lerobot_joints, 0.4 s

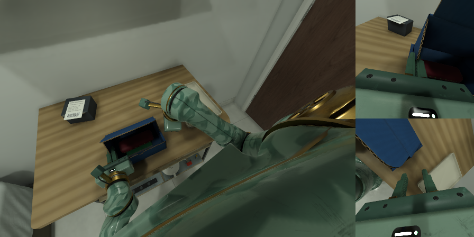R joints 15 21 -27 140 78 -159 45, 378 -193 968, 45 -6 -89, 76 -50 41, 36. L joints -3 9 -45 107 -51 -48 80, 433 35 891, 96 -14 -23, -14 -99 2, 2. Torso joints 376. Base. Camera 110 -42 1403, 46 -35 -82, -60 -80 0
{"right_j1.pos": 15.2, "right_j2.pos": 21.0, "right_j3.pos": -26.7, "right_j4.pos": 139.9, "right_j5.pos": 78.3, "right_j6.pos": -159.1, "right_j7.pos": 45.3, "right_grip.pos": 33, "left_j1.pos": -3.1, "left_j2.pos": 8.7, "left_j3.pos": -44.6, "left_j4.pos": 106.5, "left_j5.pos": -50.8, "left_j6.pos": -47.6, "left_j7.pos": 80.0, "left_grip.pos": 2, "t1.pos": 376.4, "forward.pos": 0.0, "left.pos": 0.0, "turn_left.pos": 0.0}

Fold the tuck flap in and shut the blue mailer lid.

{"right_j1.pos": 36.0, "right_j2.pos": 34.9, "right_j3.pos": -36.9, "right_j4.pos": 135.2, "right_j5.pos": 111.6, "right_j6.pos": -162.2, "right_j7.pos": 60.7, "right_grip.pos": 42, "left_j1.pos": -3.1, "left_j2.pos": 8.7, "left_j3.pos": -44.5, "left_j4.pos": 106.3, "left_j5.pos": -51.5, "left_j6.pos": -47.4, "left_j7.pos": 80.7, "left_grip.pos": 2, "t1.pos": 376.9, "forward.pos": 0.0, "left.pos": 0.0, "turn_left.pos": 0.0}
